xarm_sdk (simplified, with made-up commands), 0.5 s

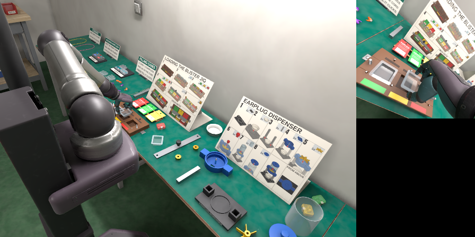R 391 473 874, -1 0 -100, 100 0 -1, 37, tips 15 11 125, 15 82 125, 6 44 72, -10 41 64, -21 39 58. Base. Camera -107 -524 1683, 53 58 -62, 77 -64 5
arm.set_servo_cartesian([391.0, 472.6, 873.7, -179.5, 0.1, 89.9])
arm.set_gripper_position(326)
arm.move_thumb(14.7, 10.9, 124.7)
arm.move_index(14.6, 81.7, 125.3)
arm.move_middle(5.9, 43.6, 72.0)
arm.move_ring(-9.8, 40.8, 64.0)
arm.move_little(-21.5, 39.0, 58.3)
base.move(0.0, 0.0, 0.0)

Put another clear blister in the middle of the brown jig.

arm.set_servo_cartesian([389.5, 481.5, 858.3, -179.4, 0.0, 90.3])
arm.set_gripper_position(304)
arm.move_thumb(14.7, 12.6, 124.6)
arm.move_index(14.6, 80.3, 125.3)
arm.move_middle(5.9, 43.6, 71.9)
arm.move_ring(-9.8, 40.9, 63.9)
arm.move_little(-21.5, 38.9, 58.8)
base.move(-0.2, -0.2, 0.0)
